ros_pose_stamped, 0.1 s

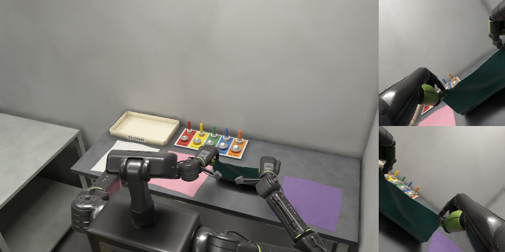R 567 -241 160, 58 8 -81, 80 12 58, 0, tips 15 44 123, 16 58 124, 7 44 66, -10 42 58, -22 41 52. L 566 -36 161, 58 -8 -81, -80 9 -59, 0, tips 15 -45 123, 16 -58 124, 7 -45 65, -10 -42 58, -22 -41 53. Base. Camera -571 -404 1172, 76 32 -57, 36 -93 -5
right_pose: {position: {x: 0.5672, y: -0.2409, z: 0.1605}, orientation: {x: 0.623, y: 0.720, z: 0.231, w: 0.200}}
right_gripper: {position: 0.0000}
right_thumb: {thumb_x: 0.0150, thumb_y: 0.0439, thumb_z: 0.1226}
right_index: {index_x: 0.0160, index_y: 0.0576, index_z: 0.1242}
right_middle: {middle_x: 0.0068, middle_y: 0.0441, middle_z: 0.0656}
right_ring: {ring_x: -0.0097, ring_y: 0.0417, ring_z: 0.0579}
right_little: {little_x: -0.0217, little_y: 0.0406, little_z: 0.0523}
left_pose: {position: {x: 0.5659, y: -0.0361, z: 0.1607}, orientation: {x: -0.631, y: 0.711, z: -0.235, w: 0.201}}
left_gripper: {position: 0.0000}
left_thumb: {thumb_x: 0.0151, thumb_y: -0.0447, thumb_z: 0.1229}
left_index: {index_x: 0.0160, index_y: -0.0583, index_z: 0.1240}
left_middle: {middle_x: 0.0066, middle_y: -0.0445, middle_z: 0.0653}
left_ring: {ring_x: -0.0098, ring_y: -0.0424, ring_z: 0.0578}
left_little: {little_x: -0.0217, little_y: -0.0413, little_z: 0.0527}
base: {forward: 0.0000, left: 0.0000, turn_left: 0.000}

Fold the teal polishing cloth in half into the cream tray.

right_pose: {position: {x: 0.5844, y: -0.2406, z: 0.1825}, orientation: {x: 0.627, y: 0.726, z: 0.214, w: 0.184}}
right_thumb: {thumb_x: 0.0152, thumb_y: 0.0455, thumb_z: 0.1220}
right_index: {index_x: 0.0161, index_y: 0.0562, index_z: 0.1238}
right_middle: {middle_x: 0.0067, middle_y: 0.0441, middle_z: 0.0654}
right_ring: {ring_x: -0.0098, ring_y: 0.0419, ring_z: 0.0581}
right_little: {little_x: -0.0214, little_y: 0.0406, little_z: 0.0522}
left_pose: {position: {x: 0.5822, y: -0.0360, z: 0.1820}, orientation: {x: -0.636, y: 0.716, z: -0.218, w: 0.187}}
left_thumb: {thumb_x: 0.0153, thumb_y: -0.0472, thumb_z: 0.1220}
left_index: {index_x: 0.0160, index_y: -0.0559, index_z: 0.1232}
left_middle: {middle_x: 0.0065, middle_y: -0.0446, middle_z: 0.0657}
left_ring: {ring_x: -0.0099, ring_y: -0.0424, ring_z: 0.0584}
left_little: {little_x: -0.0214, little_y: -0.0413, little_z: 0.0527}
base: {forward: 0.0002, left: 0.0000, turn_left: 0.000}
